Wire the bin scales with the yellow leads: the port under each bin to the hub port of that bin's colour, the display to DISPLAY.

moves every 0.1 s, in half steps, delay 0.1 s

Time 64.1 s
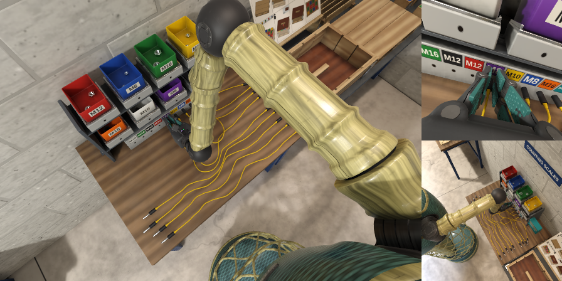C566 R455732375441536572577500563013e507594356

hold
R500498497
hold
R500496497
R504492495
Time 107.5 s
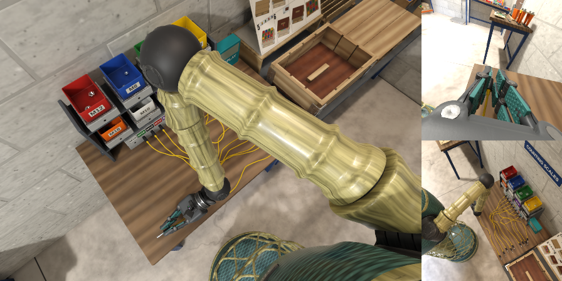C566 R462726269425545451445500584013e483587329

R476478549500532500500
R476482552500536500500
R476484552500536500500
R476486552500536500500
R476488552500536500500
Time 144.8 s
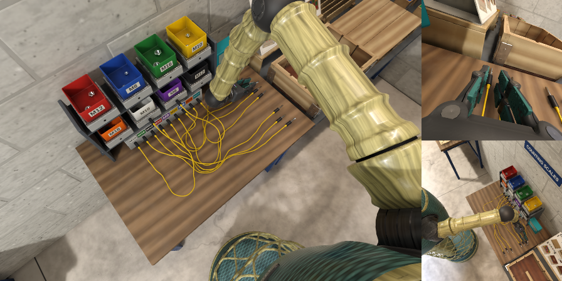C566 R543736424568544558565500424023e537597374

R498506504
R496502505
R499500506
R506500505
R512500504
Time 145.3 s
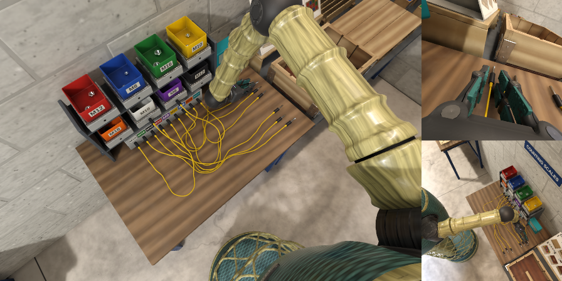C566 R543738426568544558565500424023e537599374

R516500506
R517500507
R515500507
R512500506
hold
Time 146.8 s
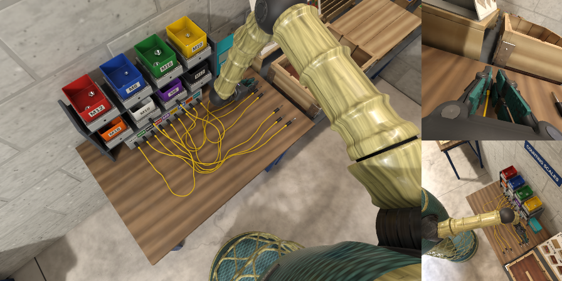C566 R547738428568545558565500424013e540599375

R500472500
R499458498
R493444493500498500500
R484434484500496500500
R472426478500492500500
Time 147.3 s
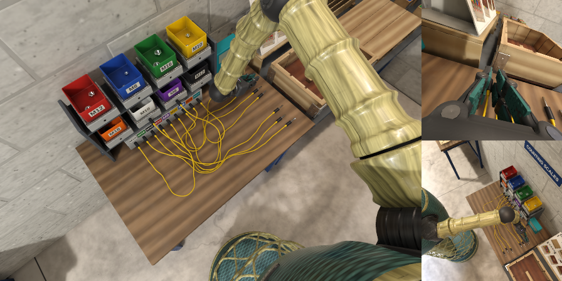C566 R546728427567545559566500425013e541590376

R462422471500490497500
R453426462500486497500
R446432452502482499500
R442442443500476500500
R439450438500472500500
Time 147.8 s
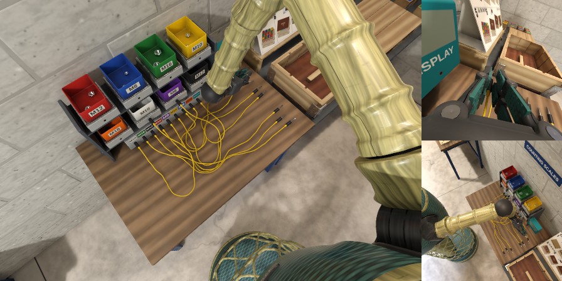C566 R534709417558545568576500435013e538571370

R435458433500468500500e468456469
R435466429502466499500
R433472427502466499500
R430478429500466500500
R426484430500466500500
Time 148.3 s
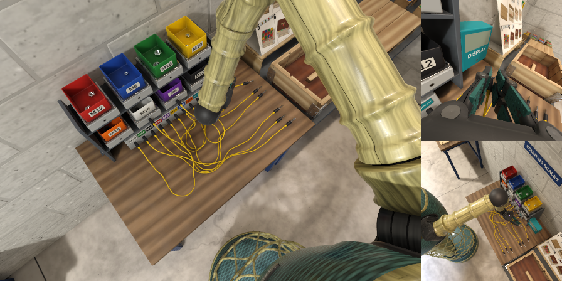C566 R516699398534544583592500462013e528558361

R422492432500466500500
R421496434500466500500
R421498434500468500500e457496467
R421500434500468500500
R419500435500466500500
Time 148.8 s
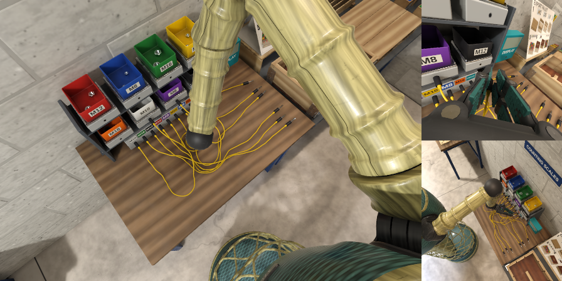C566 R494697380507544589600500492013e514556350

R417500432500466500500
R418500430498466501500
R420500432498466501500
R421500434500466500500
R420500432500466500500e466502463
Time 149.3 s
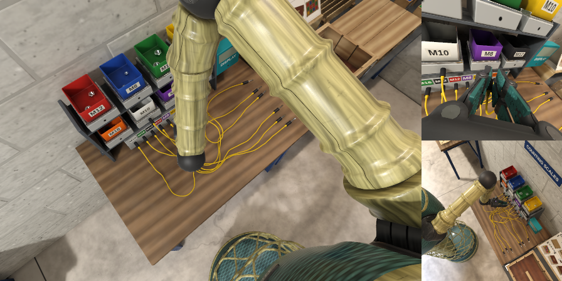C566 R472697361478544587597500524013e501555339

R418500430500466500500
R420500436500468500500
R421502441498470501500
R425504446498474501500
R426508452500480500500
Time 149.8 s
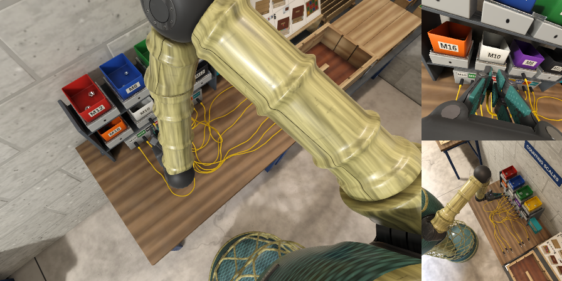C566 R449697344454545577586500552013e492556328

R428510461500484500500
R430512467500488500500
R437512471500490500500
R445512475498492501500
R459508480498494501500
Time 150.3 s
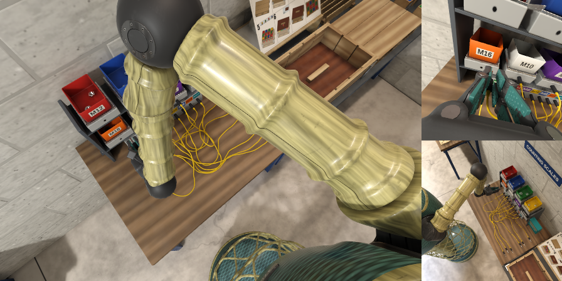C566 R431701334445544570579500562013e485560319

R474504487500496500500
R485502493
hold
R500500500
hold
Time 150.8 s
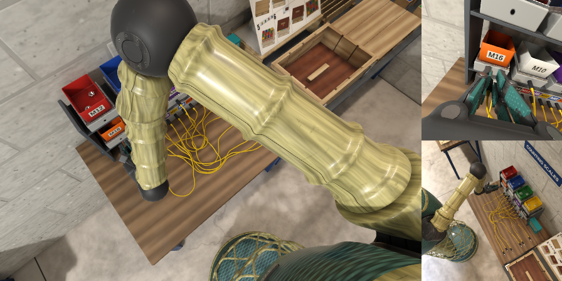C566 R425702332443545569577500564013e482561317

hold
R496508505
R493518510
R488528514e496526512
R486532518e496532515
R484524519
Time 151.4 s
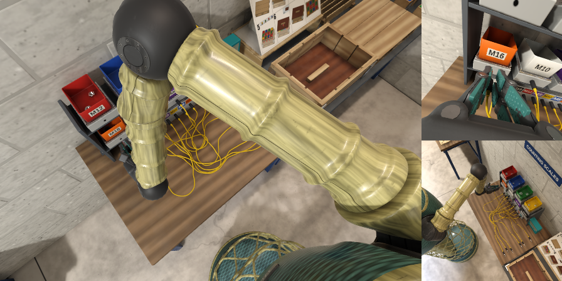C566 R424705334443545569577500564013e482565318

R486512518
R487506516500502500500
R486502518
R482498520
R482498523
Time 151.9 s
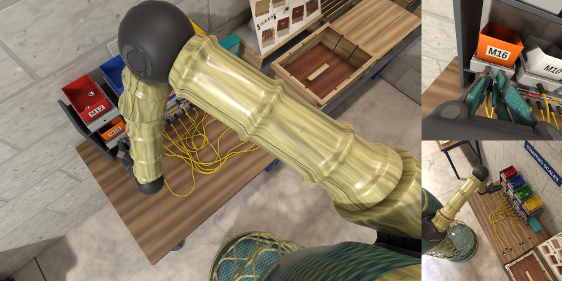C566 R419709339444544570578500563013e481570320

R479498525
R477498526
R478498528501500502500
R482498523
hold
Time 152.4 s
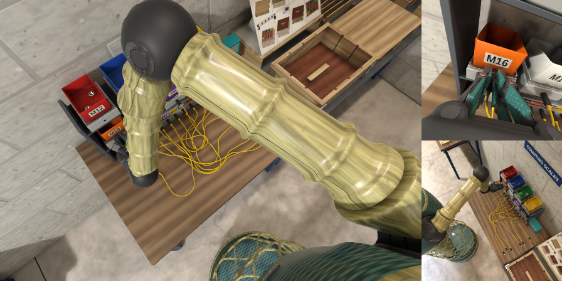C566 R415709344444546569577500563013e482569321

R484500519
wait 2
R495500506
R503500498
R505500497
hold
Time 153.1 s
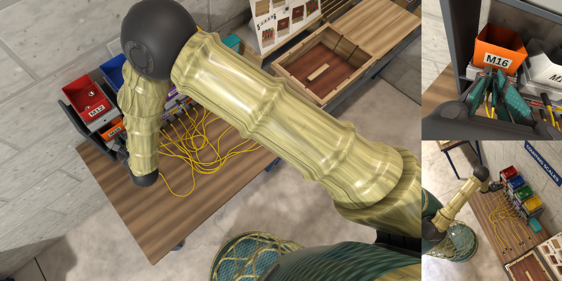C566 R415709344443545569577500563013e482569321

hold
R502498499500500500500
hold
hold
hold
R500498500
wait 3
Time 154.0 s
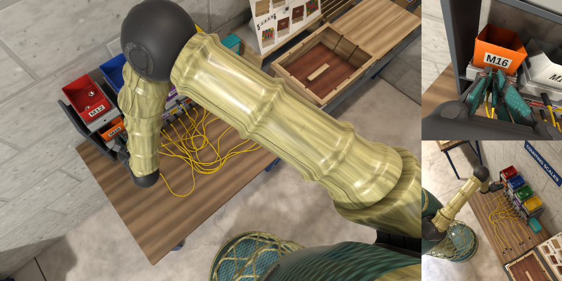C566 R416709344443545569577500564013e482570321

R502500499500500500512
hold
hold
hold
R499498498
R504492495
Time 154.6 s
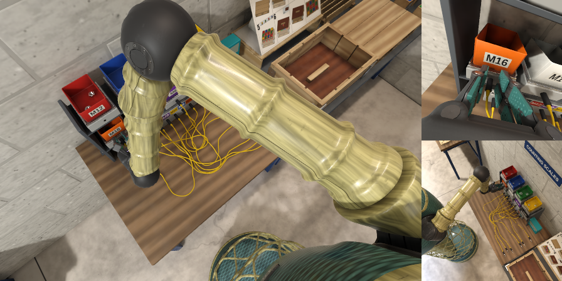C566 R416709344443545569577500564025e482570321

R509484491500502500500
R516476488
R526472489500504500500
R544470496500512500500
R562474505502518499500
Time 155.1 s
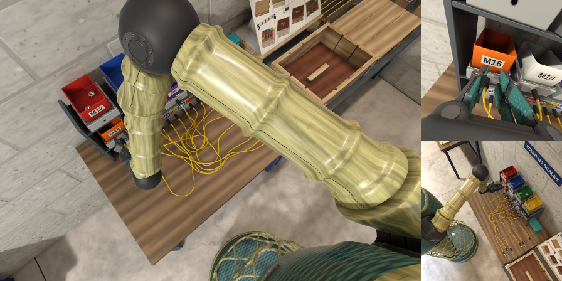C566 R420704341445545571579501561025e483565320

R582482515502524499500
R593488524500530500500
R601492528500534500500
R604494529500536500500
R604494529500536500500
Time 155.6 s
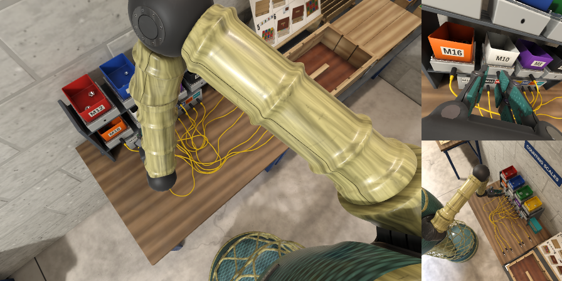C566 R445699346465545582592500539025e488559324

R605494531502536499500
R605496531502536499500
R607498529500536500500e532504541
R607498529500536500500e537504545
R605500531502536499500e536504543
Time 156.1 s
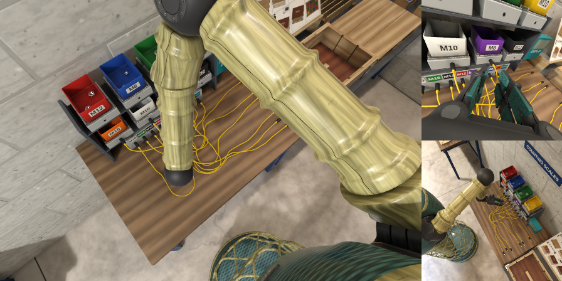C566 R473698354493545589600501508025e495558333

R605500531502536499500
R607500529500536500500
R606500528500536500500
R607500529502536499500
R606500528500536497500
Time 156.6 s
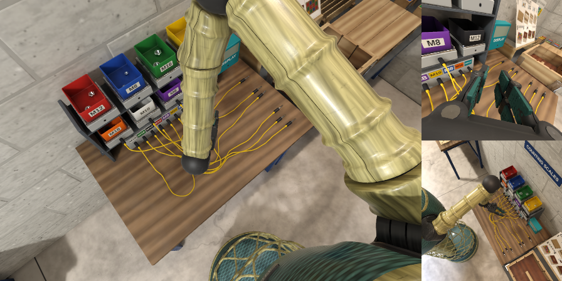C566 R502698362522545587597501475025e506559345

R603500527499536498500
R606500528500536500500
R606502528500534500500e566504548
R603506527500532500500e568508547
R600512527500530500500e566510544
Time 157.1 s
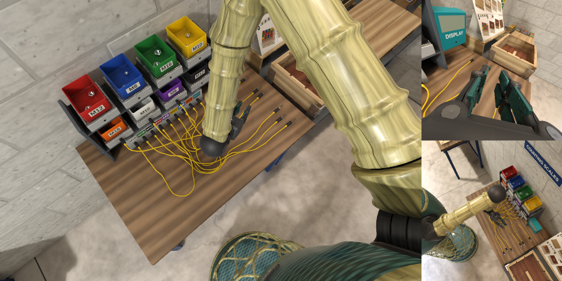C566 R531699369548545575584500446025e522559357

R599518525502526499500e562518542
R597526526502522499500e557524538
R595534526500520500500
R589540522500518500500
R577546519500514500500
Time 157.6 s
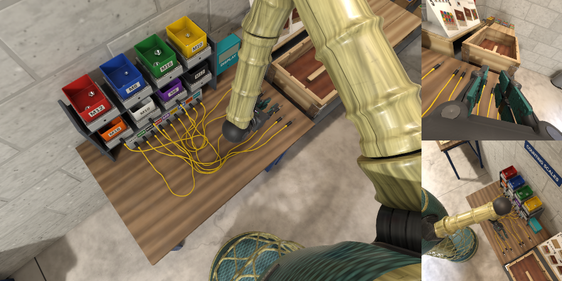C566 R558706376564545563570500429025e539564369

R562554515500512500500
R539562509500508500500
R522566504
R508562501
R502554499
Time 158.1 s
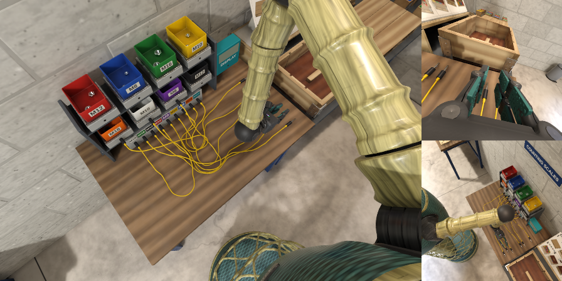C566 R571722379569544558564500423025e544579375

R499538498
R499522498
R499510498
hold
hold
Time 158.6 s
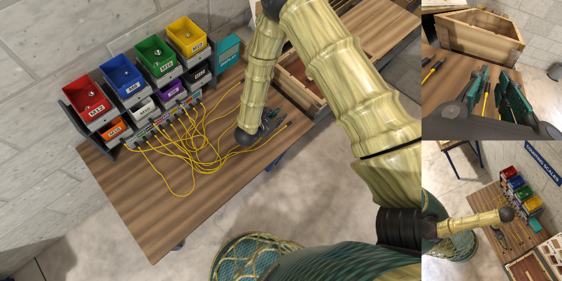C566 R571730379568544558564500424025e541588375

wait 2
R504506502
R508514504
R510522507
R511528509
R509528506
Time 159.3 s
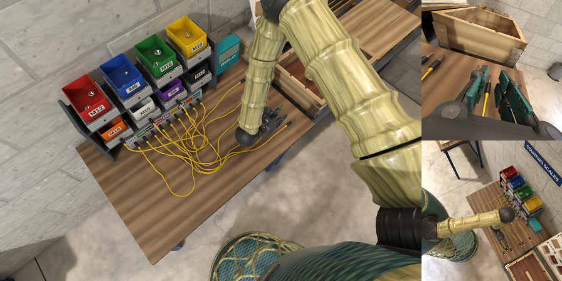C566 R572733380568544558564500424025e542591376

R504522502e505524504
R502516499
R500510497
R499504498
hold
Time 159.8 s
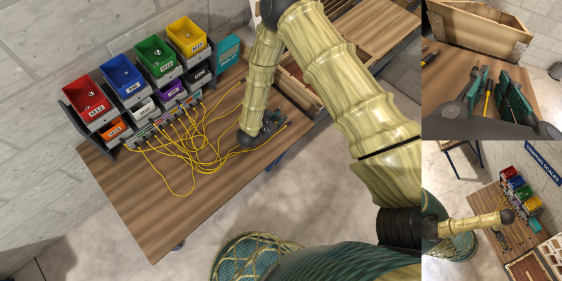C566 R574738381568544558564500424025e542597376

hold
R500500500498500501475
hold
R499500498500500500500
hold
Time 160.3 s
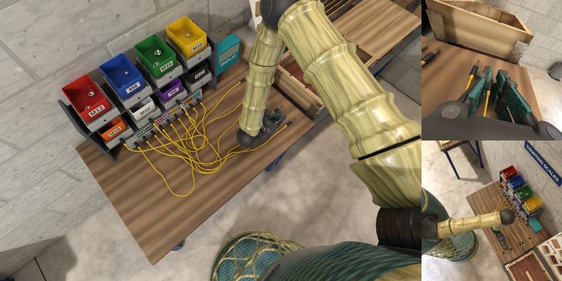C566 R574738381568545558565500424013e542596376

R500496500
R500488500
R500474500
R497456500
R493440500500498500500
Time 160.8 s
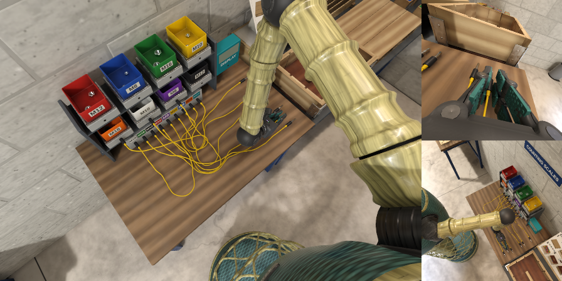C566 R573735381568545558565500424013e543594376

R488424504502494499500
R482416506502490499500
R472414505502484499500
R464418508502478499500
R460428509500474497500
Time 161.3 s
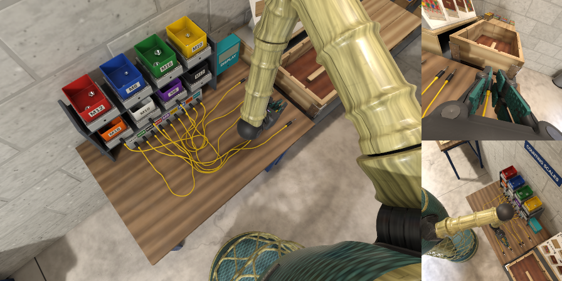C566 R568714382562545565572500431013e544573373

R457442511500470497500e489444478
R455456513500466500500e487456478
R454466511500464500500e478464476
R453470509500464500500
R450476509501464502500
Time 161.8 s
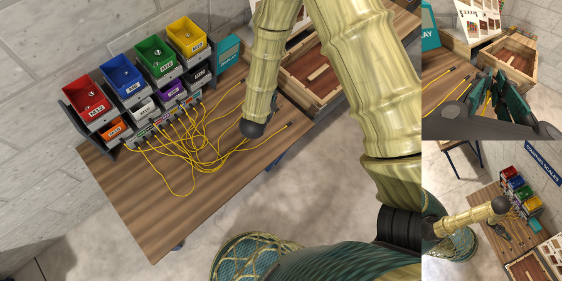C566 R556700386539545580590500456013e540558367

R449484512501462502500
R449492512502462499500
R447496511500462500500
R445498509500462500500
R448498510500462500500
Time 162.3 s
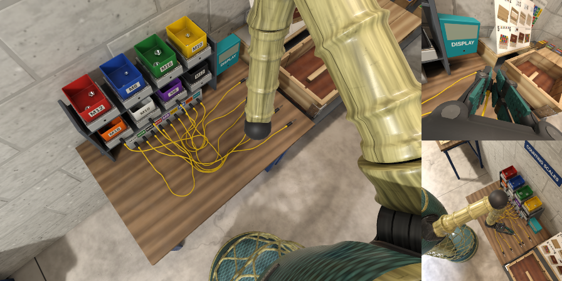C566 R542697389509545589599500490013e534554362

R448500510500462500500
R447500511500462500500
R447500511500464500500
R445500509500464500500
R445498509500462500500
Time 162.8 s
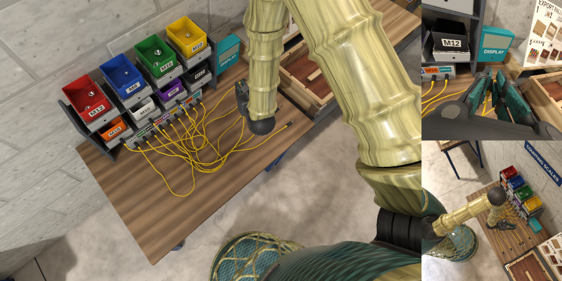C566 R527697392478545587597499525013e529553359

R447500511498462501500
R445504509498464501500
R444508511501468502500
R442512512500472500500
R447516511500478500500
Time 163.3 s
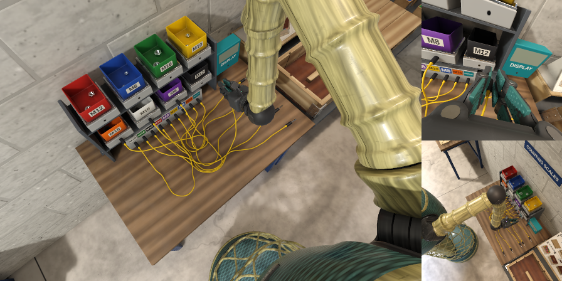C566 R512699395451544575584500555013e527553358

R456516507500484500500
R471512504500490500500
R484504502500494500500
R493500500
hold
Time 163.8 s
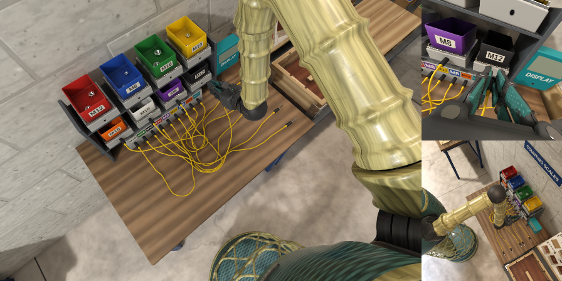C566 R503702397443545569577500564013e524556358

hold
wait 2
R497508502
R493518507
R488530514
R484534516499500498500
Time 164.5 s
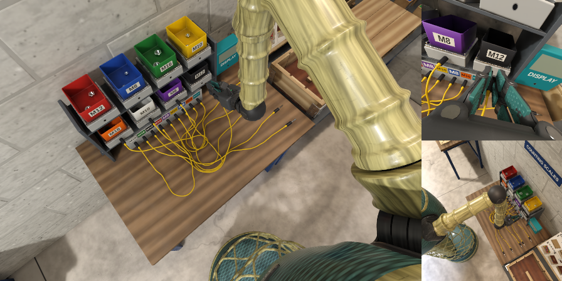C566 R502704398443545569577500564013e523558358

R484526516
R486514515
R486504515
R486500518
R484498519
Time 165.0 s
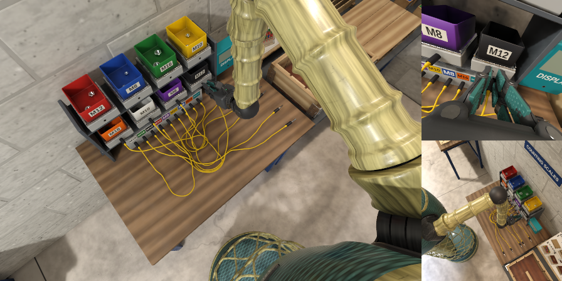C566 R498709403443545569577499564013e522564359

R479498522
R479498525
R477498526501500502500
R477500526
R482500520
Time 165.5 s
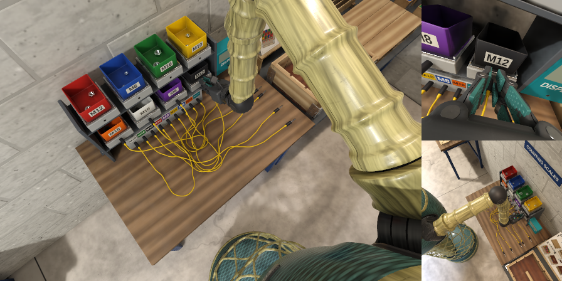C566 R493709408443546568577500564013e521563359

R484500519
hold
hold
R495500506
R503500498
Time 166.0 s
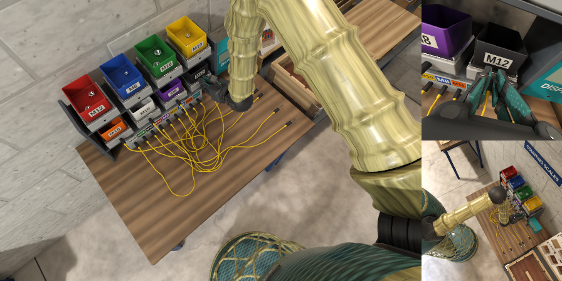C566 R493709408444547568577500564013e522563359

R504500495
hold
hold
R502498496500500500512
hold
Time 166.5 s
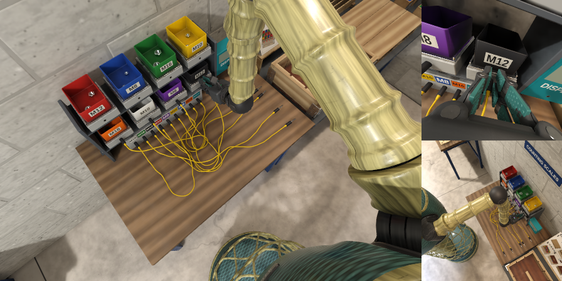C566 R493709408443545569577500564013e521564359

R502498496
hold
hold
R500496497
R504490495
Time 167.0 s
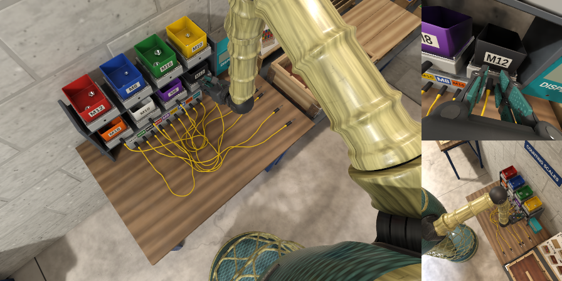C566 R494709408443545569577500564025e522564359

R512478489500502500500
R518470484500504500500
R528468480500510500500
R537472479500516500500
R548478478500524500500
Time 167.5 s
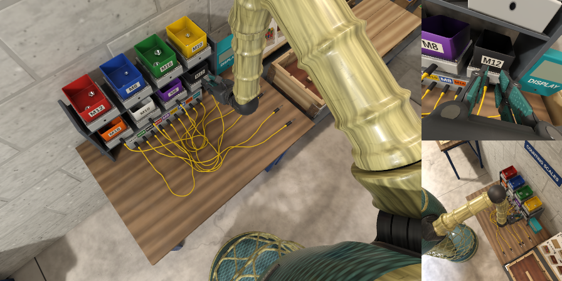C566 R499703404447545572580500559025e523558358

R557486479500532500500
R559490480501536502500
R561492479501538502500
R562494480500538500500
R565494481502538499500
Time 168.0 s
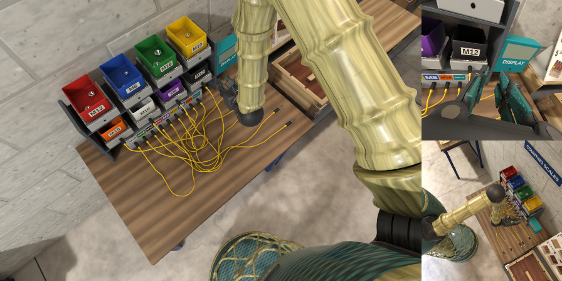C566 R515699398471545585595501532025e524554356

R564496479502540499500
R561498479500540500500
R561500479500538500500
R564500479500538500500
R564500479500538500500
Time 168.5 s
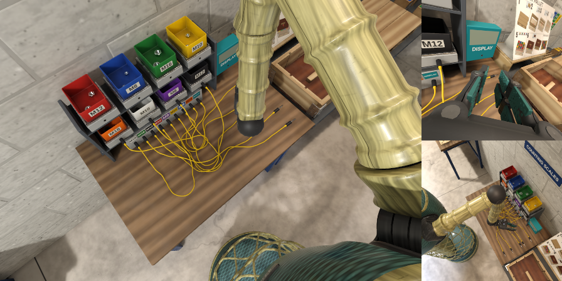C566 R532698392503545589600500497025e526554358

R563500478500540500500
R561500479500540500500
R563500478499538498500
R563502478499538498500
R563502478500538500500
